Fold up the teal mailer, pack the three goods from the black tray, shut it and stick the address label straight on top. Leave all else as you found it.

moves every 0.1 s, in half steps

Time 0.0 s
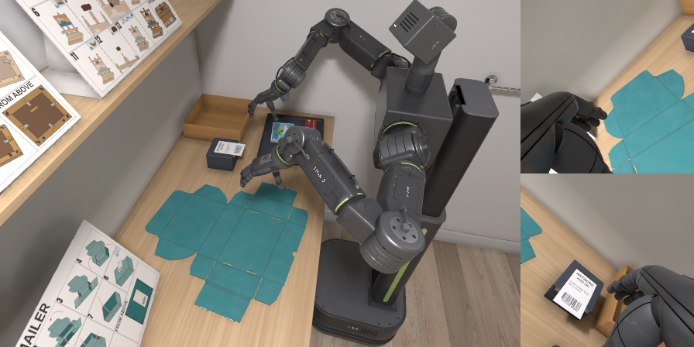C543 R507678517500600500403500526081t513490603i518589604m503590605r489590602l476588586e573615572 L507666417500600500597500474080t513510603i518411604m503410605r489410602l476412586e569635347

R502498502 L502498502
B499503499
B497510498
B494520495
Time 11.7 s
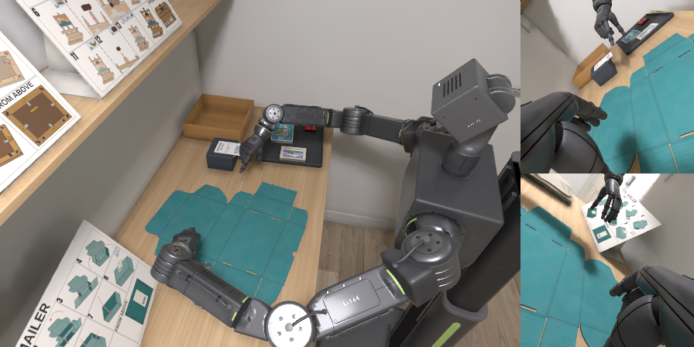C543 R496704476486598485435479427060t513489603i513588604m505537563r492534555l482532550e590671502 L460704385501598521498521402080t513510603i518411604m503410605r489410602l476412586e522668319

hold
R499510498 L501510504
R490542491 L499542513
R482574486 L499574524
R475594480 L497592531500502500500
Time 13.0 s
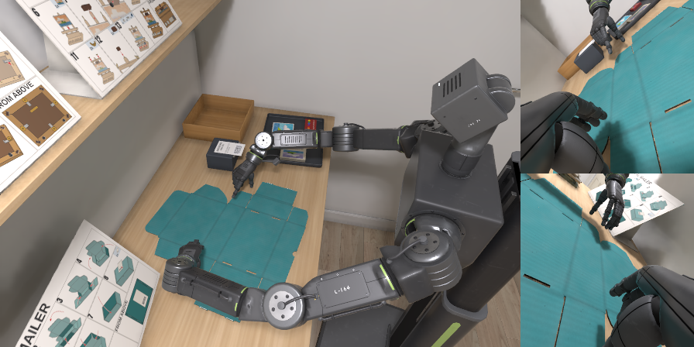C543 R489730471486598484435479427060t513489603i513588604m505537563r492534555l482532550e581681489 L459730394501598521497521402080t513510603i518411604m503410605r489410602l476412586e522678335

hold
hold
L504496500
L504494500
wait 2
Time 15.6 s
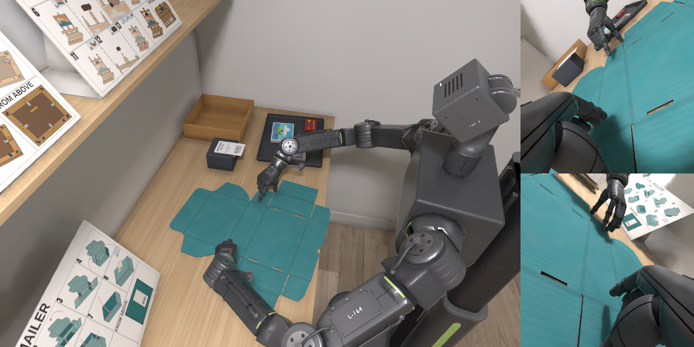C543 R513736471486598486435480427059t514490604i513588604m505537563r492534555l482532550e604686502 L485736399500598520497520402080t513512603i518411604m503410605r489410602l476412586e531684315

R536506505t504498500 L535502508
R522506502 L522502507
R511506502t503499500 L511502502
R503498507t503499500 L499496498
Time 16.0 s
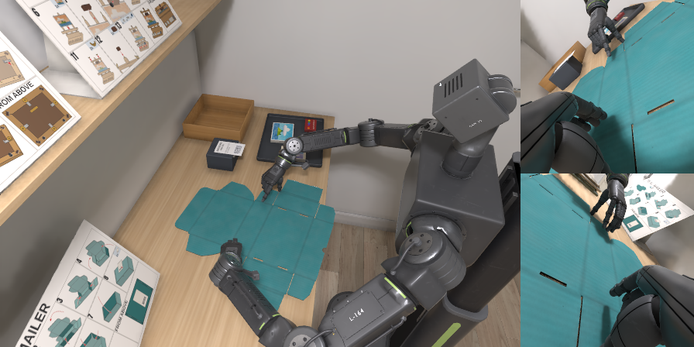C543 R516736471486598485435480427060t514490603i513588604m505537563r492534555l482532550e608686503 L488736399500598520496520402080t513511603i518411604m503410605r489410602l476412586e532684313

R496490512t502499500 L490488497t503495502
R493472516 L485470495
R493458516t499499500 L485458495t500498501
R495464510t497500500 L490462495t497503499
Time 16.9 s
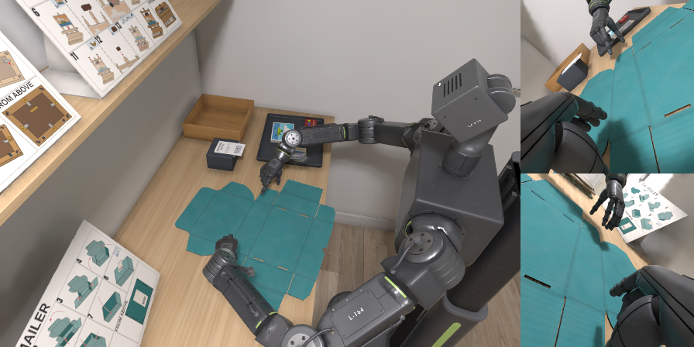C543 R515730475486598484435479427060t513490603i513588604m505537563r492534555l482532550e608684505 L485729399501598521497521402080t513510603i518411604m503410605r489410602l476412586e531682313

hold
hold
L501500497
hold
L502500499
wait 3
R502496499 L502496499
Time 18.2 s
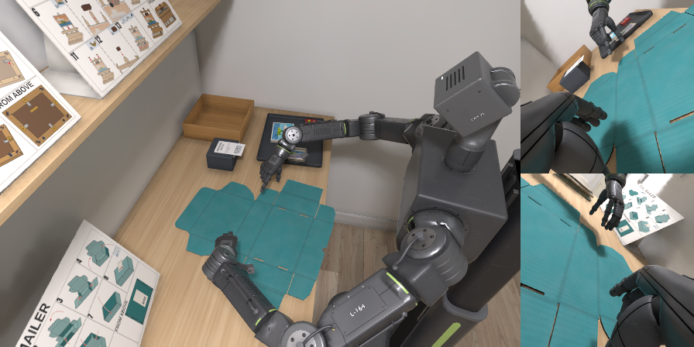C543 R515725475486598484435479427060t513490603i513588604m505537563r492534555l482532550e608680505 L485725398501598521497521402080t513511603i518411604m503410605r489410602l476412586e531678312

R502438499e496446500 L502438499e498446501
R502442499e496446500 L502442499e499448503
R502444499e496448500 L502444499e499448503
R502448499e497450497 L502448499e499450503
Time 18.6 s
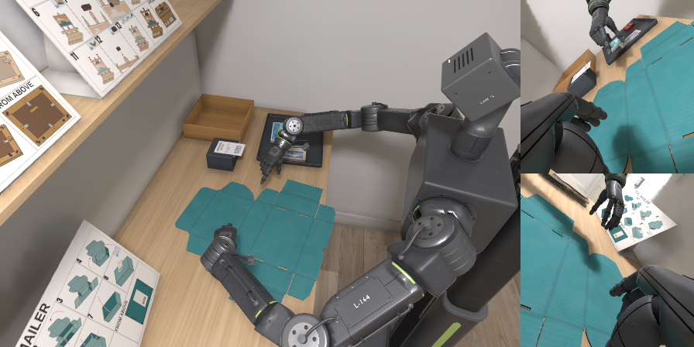C543 R515714475486598484435479427060t513490603i513588604m505537563r492534555l482532550e608670505 L485714398501598521497521402080t513511603i518411604m503410605r489410602l476412586e531668312

R502446499e497450499 L502446499e499448503
R502448499e497450497 L502448499e499450503
R502446499e497448499 L502446499e499450503
R502448499e497450497 L502448499e500450504
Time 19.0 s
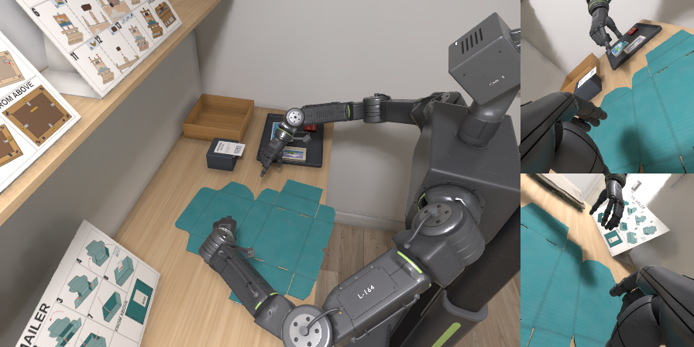C543 R515706475486598484435479427060t513490603i513588604m505537563r492534555l482532550e608661505 L485706398500598521497521402080t513511603i518411604m503410605r489410602l476412586e530659312

R502448499e497448497 L502448499e500450504
R502452499e497450497 L502452499e500450504
R502460499e496454495 L502460499e500454506
R502474499e496470495 L502474499e500470506
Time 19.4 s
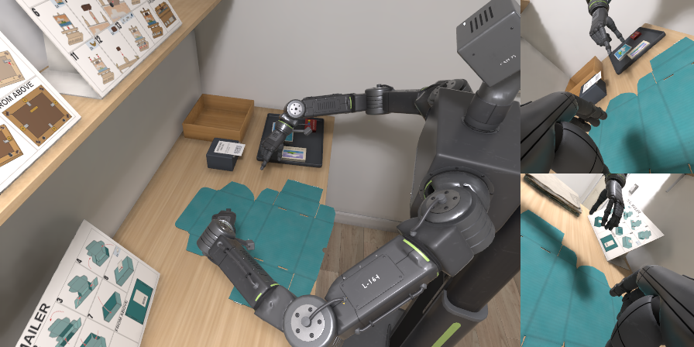C543 R515698475486598484435479427060t513490603i513588604m505537563r492534555l482532550e607653505 L485698398501598521497521402080t513511603i518411604m503410605r489410602l476412586e531651312

hold
hold
hold
hold
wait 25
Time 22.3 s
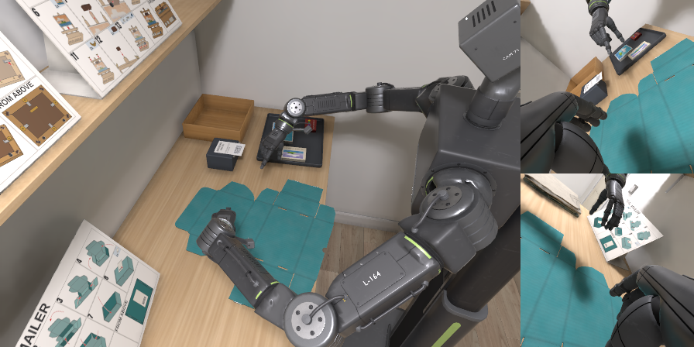C543 R515697475486598484435479427060t513490603i513588604m505537563r492534555l482532550e607651505 L485697398501598521497521402080t513511603i518411604m503410605r489410602l476412586e531649312

R504518500503500497500t500503501i500499500 L521526515496502500500
R503536503507502495500t500509499i500493500 L543556533490504502500
R503552503508502493500t500514495i500488494 L556578545487506501500
R503554503508504493500t500514489i500489491 L559582548486506501500
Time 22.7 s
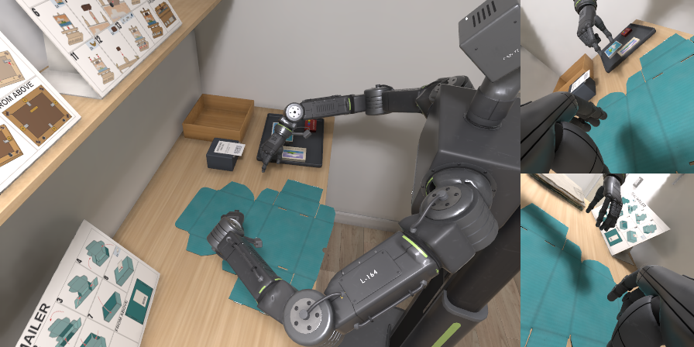C543 R515703475489599488434483427043t513501602i513576603m505537563r492534555l482532550e606652504 L491707404501599516494516401080t513511603i518411604m503410605r489410602l476412586e531652315

R503554503508504493500t500512488i500489487 L560582550486506501500
R505554502510504492500t500508493i500493494 L562584549486506501500
R503556503510502492500t500506499i500494499m500500499r500500499l501500499 L562584549487506501500
R503556503510502492500t500499499i500501498m501500500r500501500l501500500 L562584549487504501500
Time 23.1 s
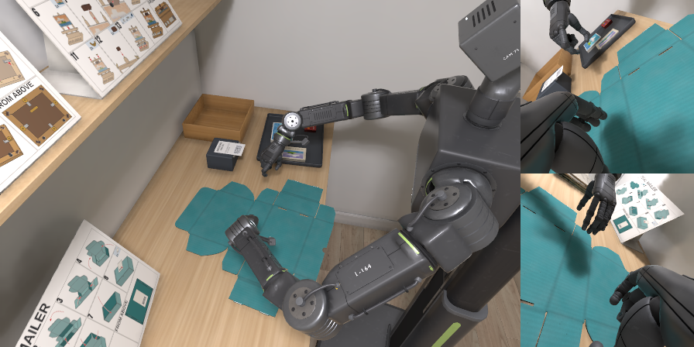C543 R515713476494600492432490427028t513511593i513567595m505537562r492534555l482532550e605655501 L501721412501600507491507401080t513511603i518411604m503410605r489410602l476412586e532658323

R503554503510502492500t500501498i500499497r500500501 L562582549486504501500e506530560
R503554503510504492500r500500501 L559580546486506503500
R503554503510504494500t500502499i500498500 L542564531
R503554503510504494500i500499500m499500500 L523548515496502501500
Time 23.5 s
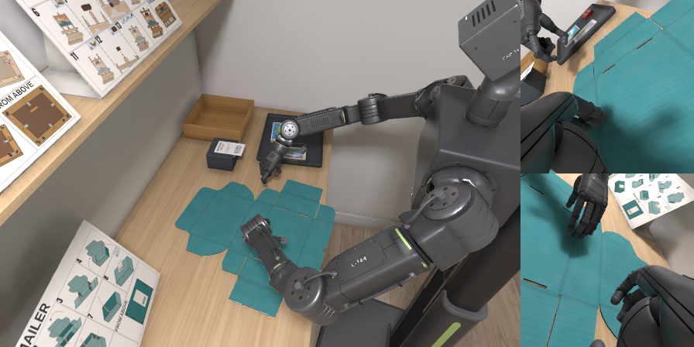C543 R516723477499600498430497428028t513512591i513567592m506537562r492534556l483532550e602657498 L510735419500600500488500401080t513511603i518411604m503410605r489410602l476412586e534663333

R503554501510502492500t500501500 L508534503
R503554501510502492500 L502524499
R503554501508504493500 L501520497
R501552504508504493500 L501520497
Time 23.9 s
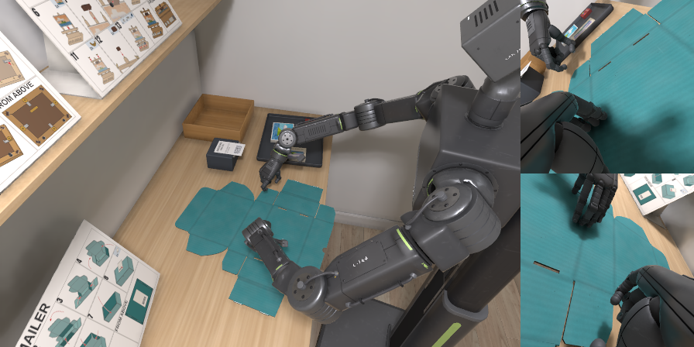C543 R516732477503600503429504430027t513513591i513566592m505537562r492534556l483532550e598660494 L510737419500600502488502401080t513511603i518411604m504410604r489410602l476412586e535665335

R501538504507502495500 L501520497
hold
Lm499499502
R500502500
Lm499499503
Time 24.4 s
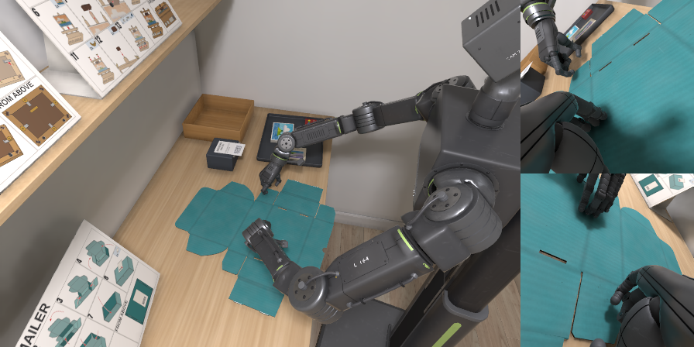C543 R517736478505600505429507430027t513513591i513566592m505537562r492534556l483532550e596661491 L510737419499600503488503401080t513512603i518411604m504411604r489410602l476412586e535665335

Lt500498501
Lm498498503
R498500501
R496502501
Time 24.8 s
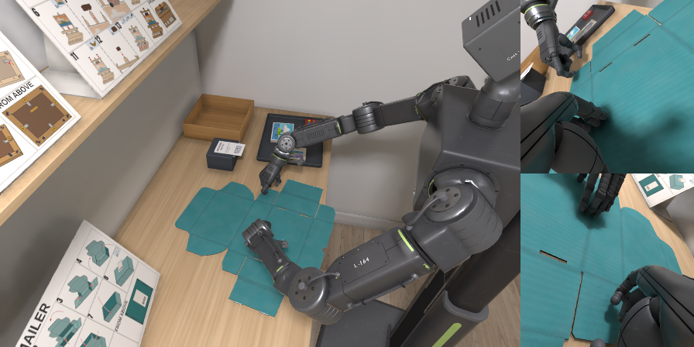C543 R516736478505600505429507430027t513513591i513566592m505537562r492534556l483532550e596661491 L510737419499600504488504401080t513511603i518411604m504411605r489410602l476412586e535665334

hold
hold
hold
Ri504495503
R498500501 Lt500498501m497497502
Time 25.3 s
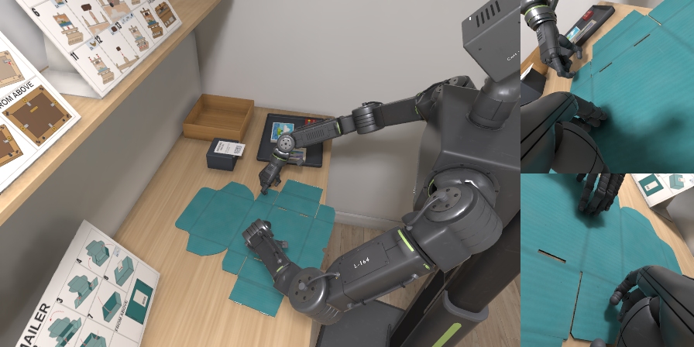C543 R516736478505600505429507430026t513513591i515565593m505537562r492534556l483532550e596661491 L510737419499600504488504401080t513511603i518411604m504411605r489410602l476412586e535665334

Ri504491498 Lm497497501
Ri503489496
Ri502489496
Ri501490495 Lm497497501
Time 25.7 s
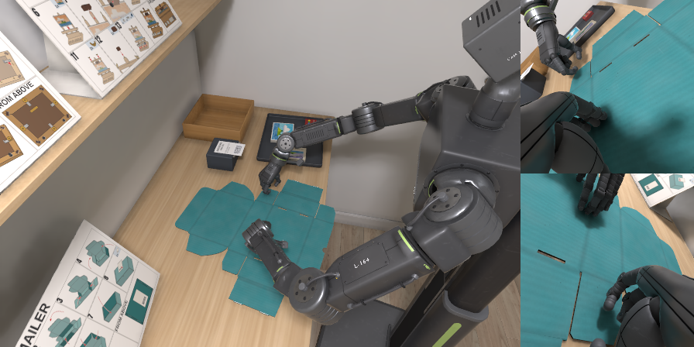C543 R516736478505600505429507430019t513513591i519552590m505537562r492534556l483532550e596661490 L510737419500600504488504401080t513511603i518411604m504411605r489410602l476412586e535665334

Ri500491494
Ri499491494
Ri499492493 Lm497496501
Ri499493493
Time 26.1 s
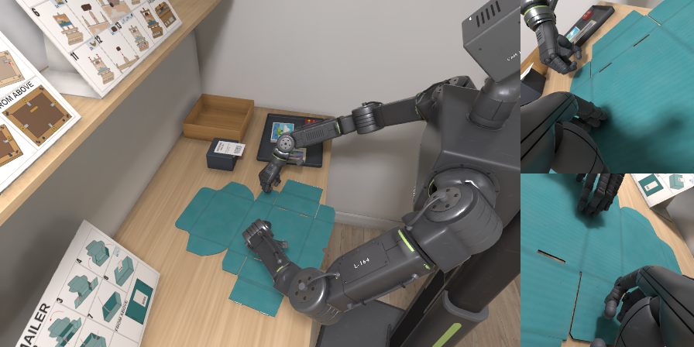C543 R516736478505600505429507430014t513513591i518541582m505537562r492534556l483532550e596661490 L510737419500600504488504401080t512511603i518411604m504411605r489410602l476412586e535665334

Ri499493493
Ri499494492
Ri499495492
Ri499495492 Lt501498500
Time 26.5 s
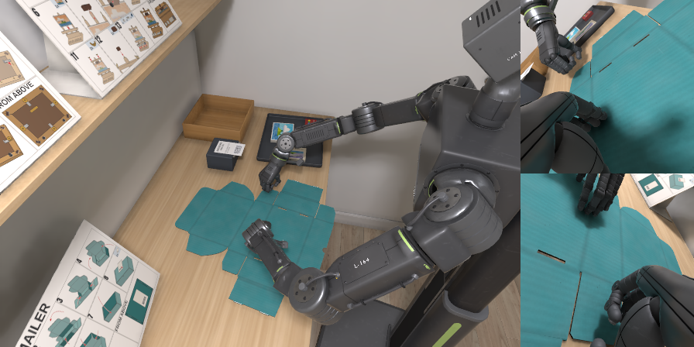C543 R516736478505600505429507430010t513513591i517534572m505537562r492534556l483532550e596661490 L510737419500600504488504401080t512511603i518411604m503411605r489410602l476412586e535665334

R501504502i500496492
R501510502i500497492 L502516499
R501518502i500497492 Lt501497501m497496500
R501522502i500499493 Lt501497501
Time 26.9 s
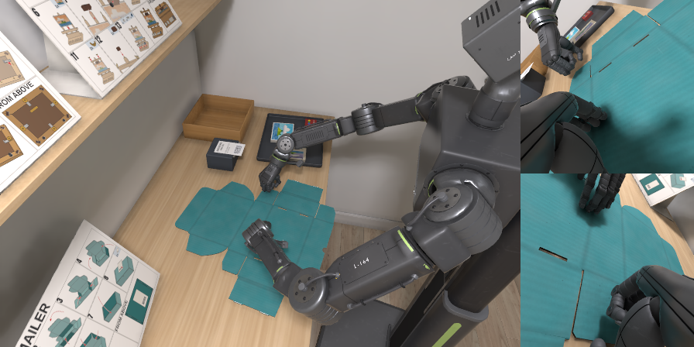C543 R516738478505600505429507430008t513513591i517530563m505537562r492534556l483532550e595662490 L510737419500600503488503401080t513510603i518411604m503410605r489410602l476412586e535665334

R501524502i500500494 Lt501496501
R500522500i500501496
R501516502i500502497 Lt501495501
R499510503i500502497
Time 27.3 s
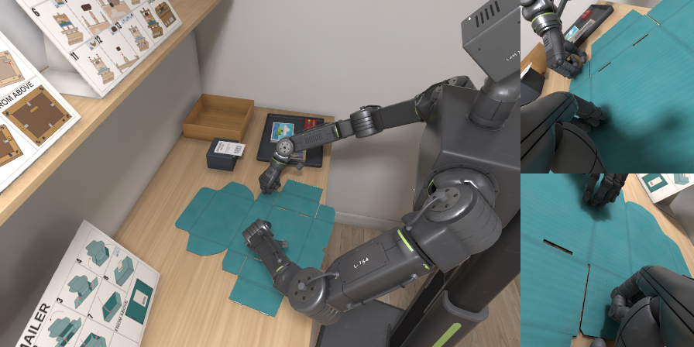C543 R516741478505600505429507430009t513513591i517531557m505537562r492534556l483532550e594663488 L510737419500600503488503401080t513509603i518411604m503410605r489410602l476412586e535665334

Ri500502497 Lt501495501
Ri501502498 Lt501496501
Ri501503498 Lt501498500m498497501
hold
Lt502498500
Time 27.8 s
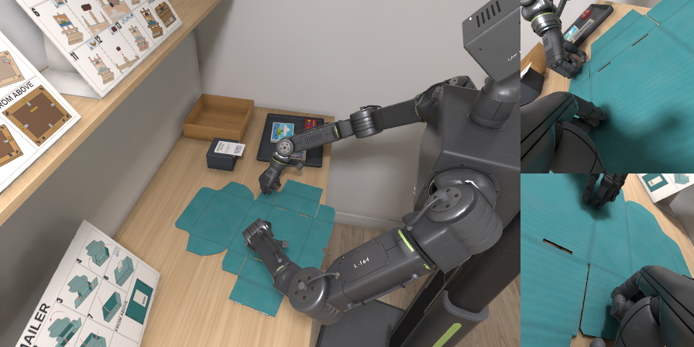C543 R516741478505600505429507430011t514513591i518535554m505537562r492534556l483532550e594663487 L510737419499600503488502401080t513509603i518411604m503410605r489410602l476412586e535665335

Lm498497501
hold
Lm498498501
hold
hold
Lm498498502
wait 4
Lm499497500
hold
hold
Lt500498500
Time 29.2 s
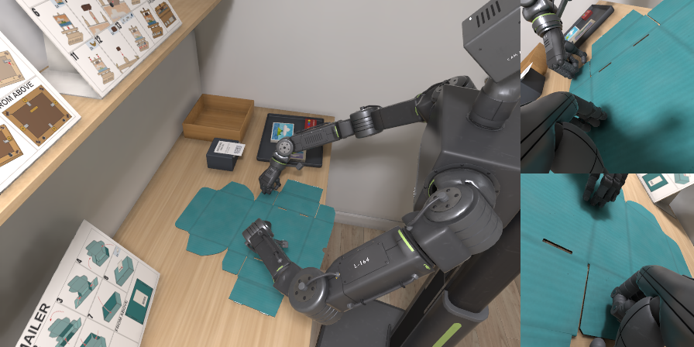C543 R516741478505600505429507430011t514513591i518535554m505537562r492534556l483532550e594663487 L510737419500600503488503401080t514508603i518411604m503410605r489410602l476412586e535665334

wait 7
R498504494
R495504487
R493504483
R494504485496500501500 Lt499498501
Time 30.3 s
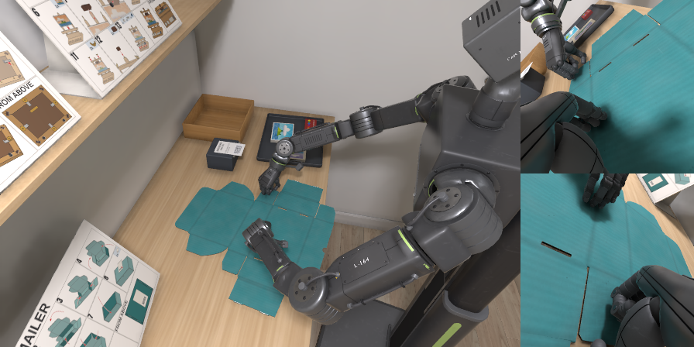C543 R516741477505600506429508430012t512512591i518535554m505537562r492534556l483532550e593663487 L510737419499600503488503401080t514508603i518411604m503410605r489410602l476412586e535665334

R496502489487500511500e509506501
R497498493478500521500
R499494496472500528500
R499492498470500529500 Lm499496500
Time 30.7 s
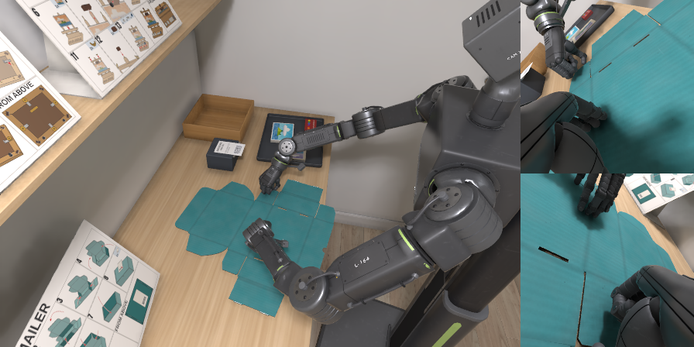C543 R515740476496600496429494430014t511510591i518535554m505537562r492534556l483532550e597665488 L510737419499600503488503401080t513509603i518411604m503411605r489410602l476412586e535665334

R499490498473500525500
R499488496480502521500
R498486494
R497482493 Lm499495501
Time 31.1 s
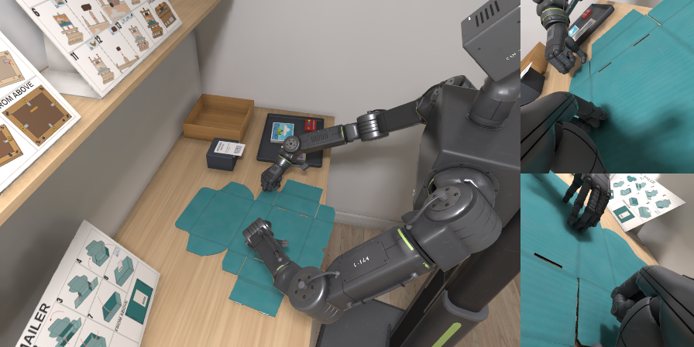C543 R515738476484597485430477432014t512510592i518535554m505537562r492534556l483532550e601667487 L510737419500600503488502401080t513509603i518411604m503411605r489410602l476412586e535665334

R496478491
R495474487
R493470483
R492466480 Lm499494501
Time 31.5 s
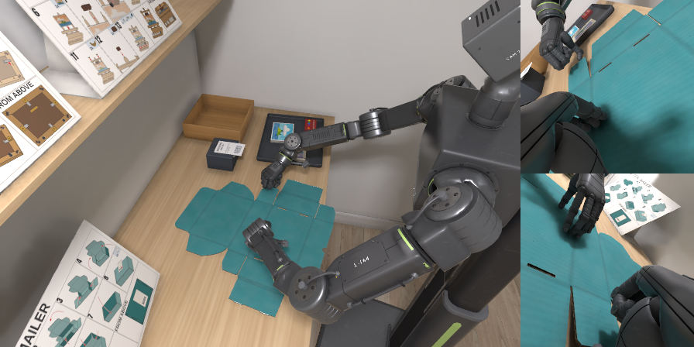C543 R515734476483597484430477432014t511509592i518535554m505537562r492534556l483532550e603667490 L510737419499600503488503401080t513509603i518411604m503411605r489410602l476412586e535665334

R487462473
R485460467
R482462460 Lt499498500m499493500
R481466452
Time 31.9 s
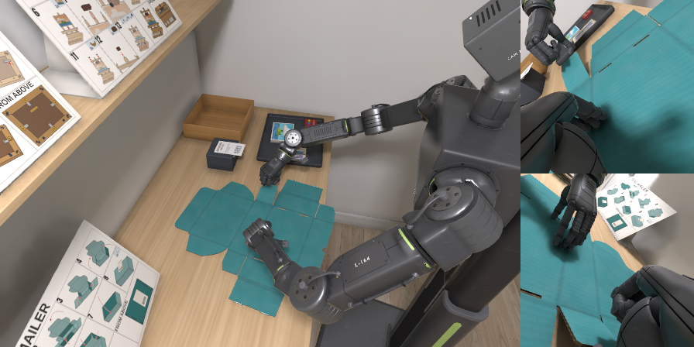C543 R514727472483597485430477432014t511509591i518535554m505537562r492534556l483532550e604664493 L510737419499600503488503401080t513508603i518411604m503412606r489410602l476412586e535665334

R478472444t502503499 Lm500493500
R475478437e483494496 Lm500493500
R471490432e476500488 L499516498
R471500432e473504480
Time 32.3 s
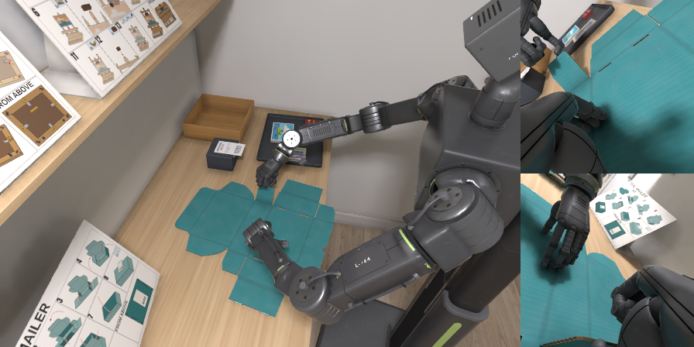C543 R510721463483597485430477432011t513513590i518535554m505537562r492534556l483532550e601663493 L510737419499600503489503401080t513507603i518411604m503410605r489410602l476412586e535665334

R474512433e472512472 Lt500499500m500493500
R475522435e472514466
R477532440
R478534442 Lm500494499
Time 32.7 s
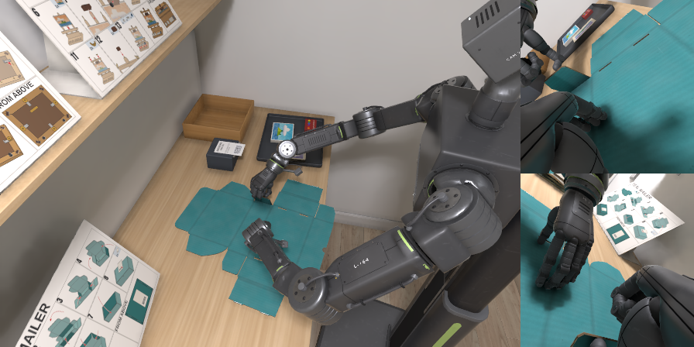C543 R505724452483597484430477432011t513512590i518535554m505537562r492534556l483532550e596665488 L510737419500600503489503401080t514507603i518411604m504410606r489410602l476412586e535665334

R480542450
R483550457 Lm499494499
R487558466
R491558476 Lm499497500
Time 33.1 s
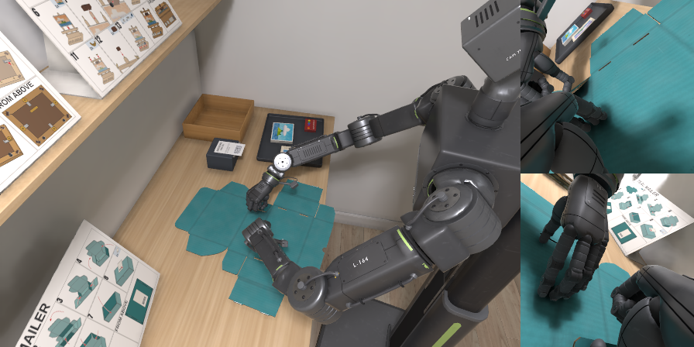C543 R502732444483597484430476432011t513512590i518535554m505537562r492534556l483532550e592668479 L510737419500600502488502401080t514508603i518411604m504408605r489410602l476412586e535665335

R496542484
R498522494 Lm499498501
Lt498499500
R500506500 Lm499499501
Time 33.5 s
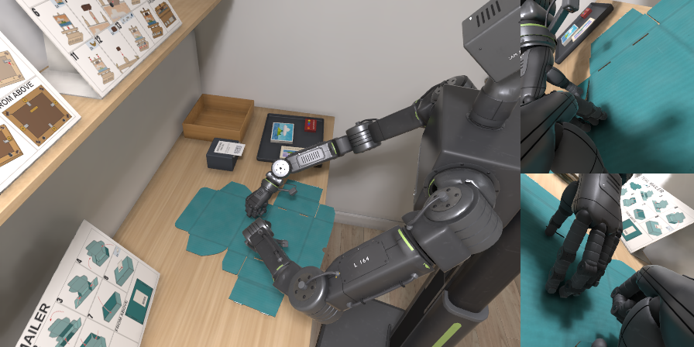C543 R501736442483597484430476432011t512513590i518535554m505537562r492534556l483532550e590669475 L510737419499600502488502401080t513507603i518411604m503408605r489410602l476412586e535665335

R503482507
R507456519 Lm499500501
R517426543498500501500 Lm499500501
R525414563e538464582 Lm499501501
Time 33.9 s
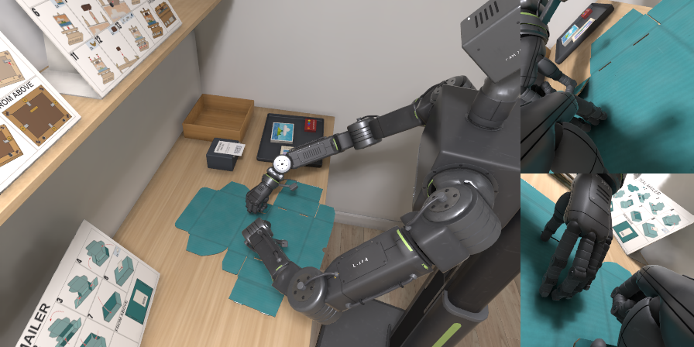C543 R502730445483597484430477432011t513512590i518535554m505537562r492534556l483532550e593668481 L510737419500600502488502401080t514508603i518411604m504408605r489410602l476412586e535665335

R530416572
R534430570499498498500 Lm499502502
R558458565505494492500
R585488564513490484500 Lm499502502
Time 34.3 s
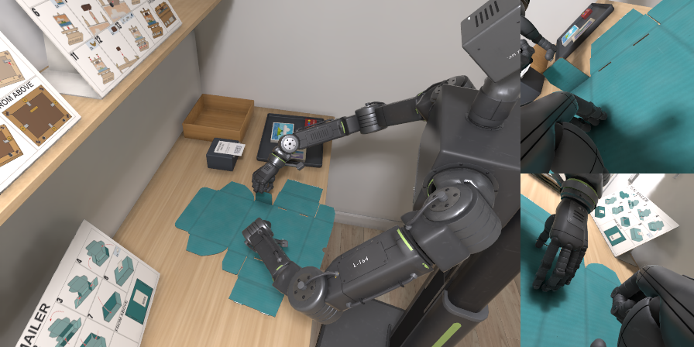C543 R508718457484597485431478432011t513512590i518535554m505537562r492534556l483532550e600662493 L510737419500600502488502401080t513508603i518411604m504408605r489410602l476412586e535665334

R600512568518488480500
R603524576518490480500 Lm499503502
R598532586519494482500
R594536592517496483500
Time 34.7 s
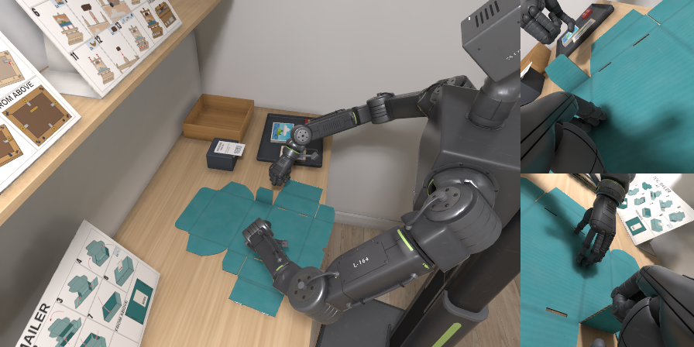C543 R526721469494600495433492426011t513512590i518535554m505537562r492534556l483532550e611657502 L510737419500600503488502401080t513508603i518411604m503409605r489410602l476412586e535665334

R588540594516498485500 Lm499504502
R584548589514498486500e548480524
R573566570511500489500e532494511
R557582547509500490500 Lt498498501
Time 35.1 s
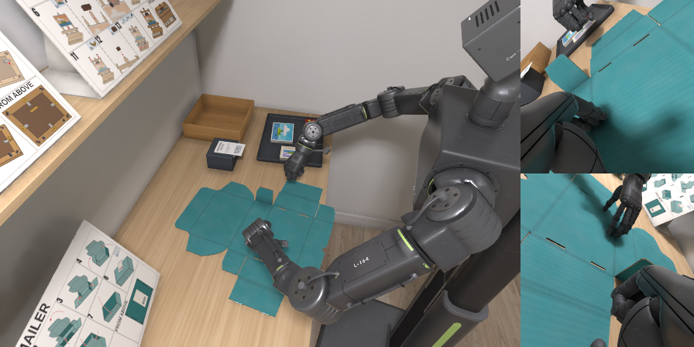C543 R541729484502600503433504426011t513512590i518535554m505537562r492534556l483532550e620654506 L510737419500600503488503401080t513508603i518411604m503409605r489410602l476412586e535665334

R535576525 Lm499504502
R516556509 Lm499504501
R505534502 Lm499504501
R500522500
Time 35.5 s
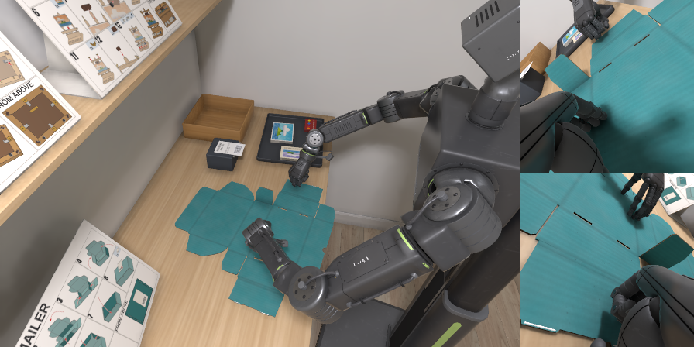C543 R545740488505600505433507426011t513512590i518535554m505537562r492534556l483532550e620658503 L510737419500600503488502401080t513509603i518411604m503410605r489410602l476412586e535665335

hold
R499506498 Lt498497500m500504502
hold
Lm500505502
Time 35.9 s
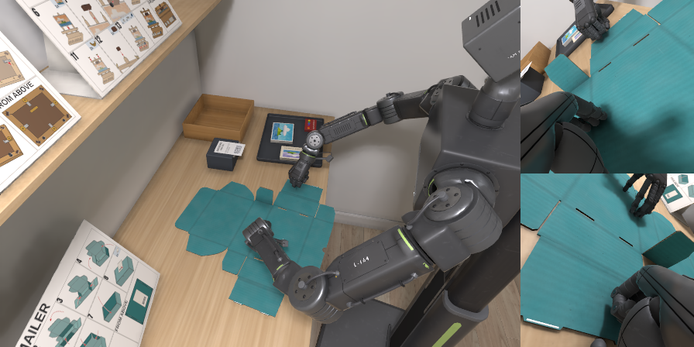C543 R545741488505600506433507426011t513512590i518535554m505537562r492534556l483532550e620658503 L510737419500600502488502401080t513508603i518411604m503409605r489410602l476412586e535665335

hold
hold
hold
hold
Lm500506503
hold
hold
Lm500507502
hold
Lt499498500m500507502
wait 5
Lm500508502
Lt500498501
hold
hold
hold
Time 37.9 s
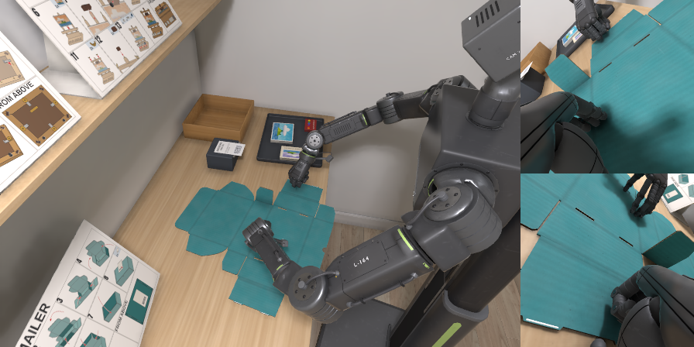C543 R545741488505600506433507426011t513512590i518535554m505537562r492534556l483532550e620658503 L510737420499600503488503401080t513508603i518411604m503410605r489410602l476412586e535665335

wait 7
R497504493
R492504486
R492504484498498501500
R493504483496498501500
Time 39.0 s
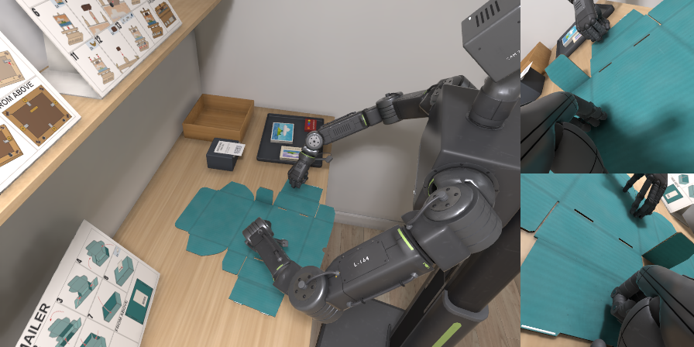C543 R544741487505600506433507426012t513512590i518535554m505537562r492534556l483532550e619659503 L510737420499600503488503401080t513508603i518411604m503410605r489410602l476412586e535665335

R496502489487498510500
R499498492478500519500 Lt501498500m500508503
R500494494470500527500
R499492496468500528500
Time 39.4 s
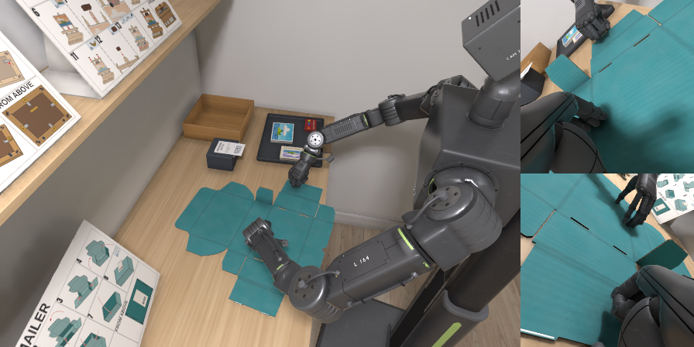C543 R544740486496600496434494425014t512510591i518535554m505537562r492534556l483532550e622661502 L510737420499600503488503401080t513508603i518411604m503411605r489410602l476412586e535665335

R499490496473500524500
R499488496479500519500 Lm500507502
R498484494
R497482493 Lm500506502
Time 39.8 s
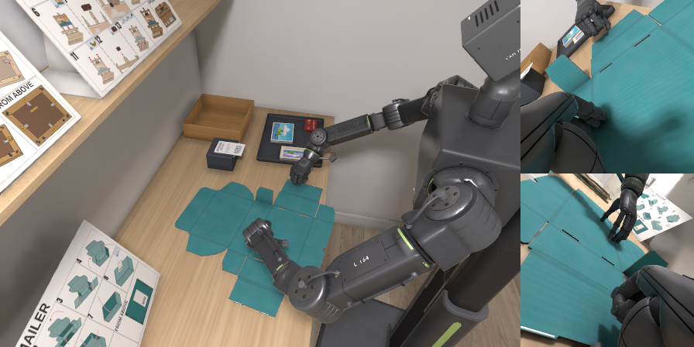C543 R544738486485597483436477427014t512510591i518535554m505537562r492534556l483532550e625663500 L510737420499600503488503401080t513508603i518411604m503411606r489410602l476412586e535665334

R496478489
R495474487
R493468483
R490466480
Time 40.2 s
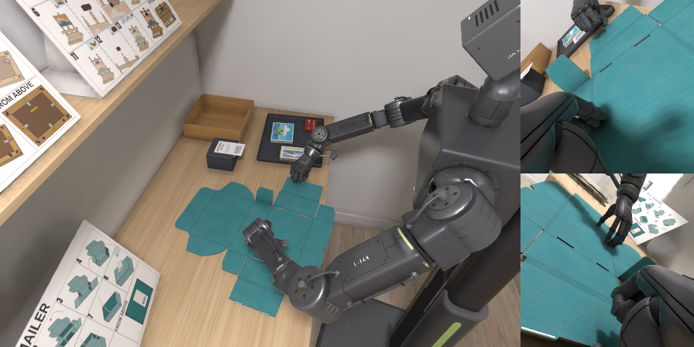C543 R544734485484597483436477427015t512509592i518535554m505537562r492534556l483532550e627662501 L510737420499600503488503401080t513508603i518411604m503411606r489410602l476412586e535665334

R487462473
R486460469 Lm500505502
R485460461e501482513
R485462463e499480513
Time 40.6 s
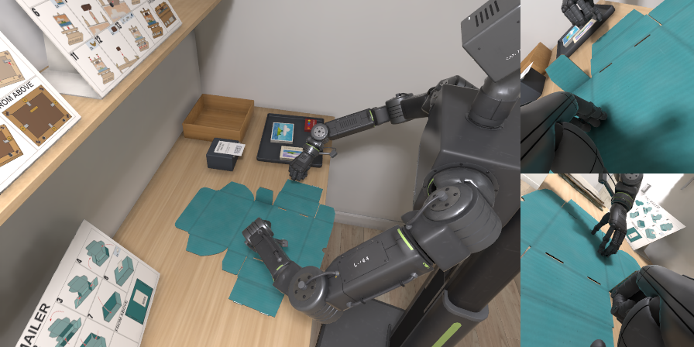C543 R542728480484597482436476427012t513512590i518535554m505537562r492534556l483532550e627659503 L510737419500600503488503401080t513507603i518411604m504411606r489410602l476412586e535665335

R484466459 Lt500499500m499505501
R484474453
R480480448
R478488444
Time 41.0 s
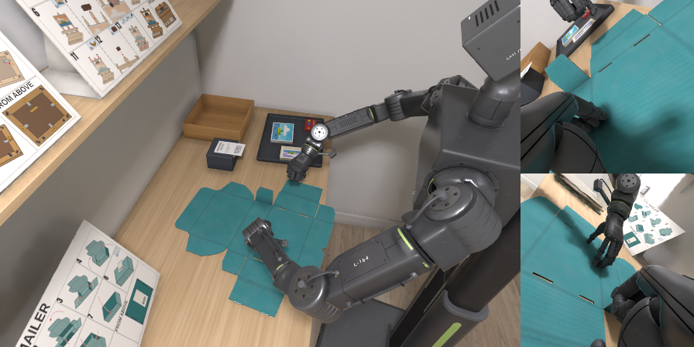C543 R539723473484597482436476427011t513512590i518535554m505537562r492534556l483532550e626657505 L510737420500600502488502401080t513507603i518411604m503410605r489410602l476412586e535665335

R477498442
R477508442
R478518444
R481526445
